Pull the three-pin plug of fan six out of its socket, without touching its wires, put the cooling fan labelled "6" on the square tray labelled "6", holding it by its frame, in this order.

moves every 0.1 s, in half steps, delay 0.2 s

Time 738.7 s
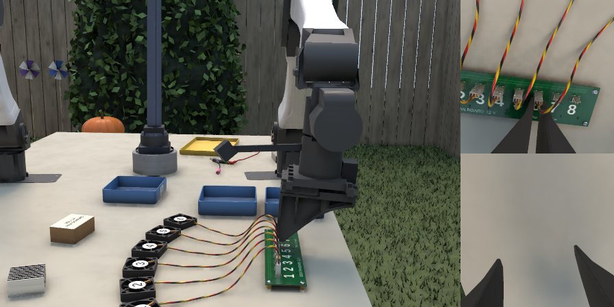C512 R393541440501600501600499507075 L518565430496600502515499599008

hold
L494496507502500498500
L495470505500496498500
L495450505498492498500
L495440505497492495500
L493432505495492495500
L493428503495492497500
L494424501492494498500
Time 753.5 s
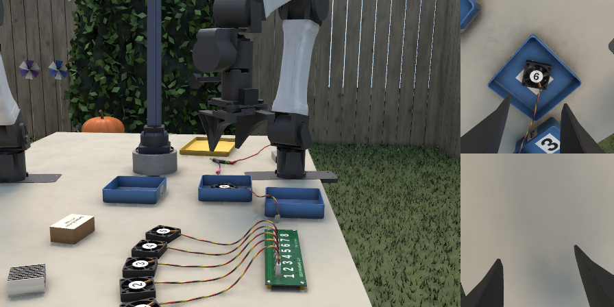C512 R393541440501600501600499507075 L498547501502600499588498548053

hold
hold
hold
hold
hold
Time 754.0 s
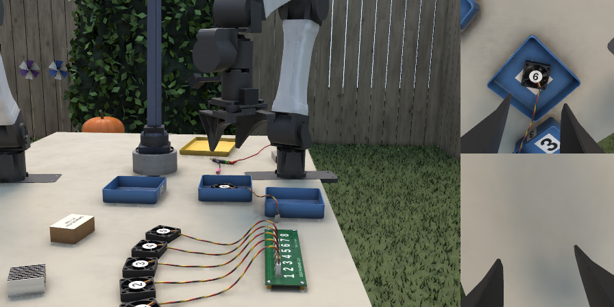C512 R393541440501600501600499507075 L498547501502600499588498548053

hold
hold
hold
hold
hold
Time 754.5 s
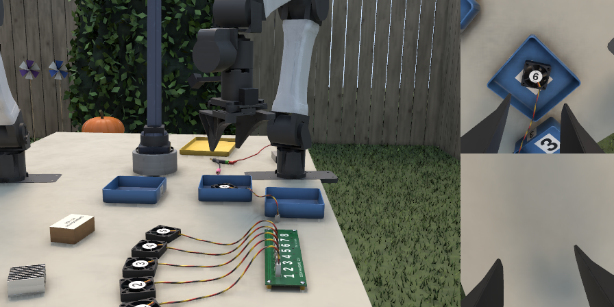C512 R393541440501600501600499507075 L498547501502600499588498548053

done
